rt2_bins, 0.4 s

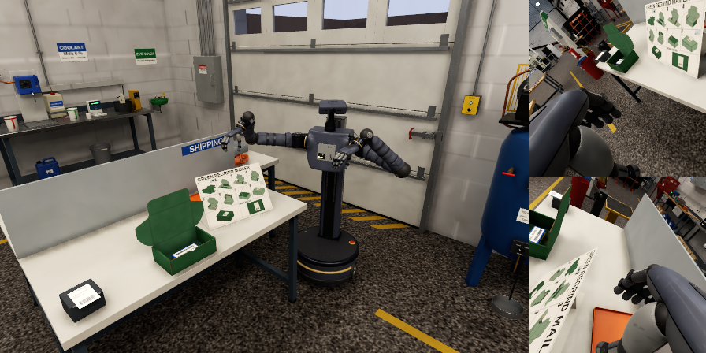R 599 -439 1163, 23 4 -97, 79 -58 17, 67, tips 15 6 124, 22 88 126, 4 87 126, -12 88 122, -27 90 109. L 481 184 1106, 20 -16 -97, -74 62 -26, 66, tips 15 -6 124, 21 -87 125, 4 -87 125, -13 -88 122, -27 -90 109. Base. Camera 2137 563 1739, -82 -42 -38, -45 89 -2

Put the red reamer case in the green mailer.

0 137 64 103 133 135 70 78 128 128 128 128 128 128 128 128 128 128 128 128 128 128 128 128 128 128 128 128 128 80 128 128 128 128 128 128 128 128 128 128 128 128 128 128 128 128 128 128
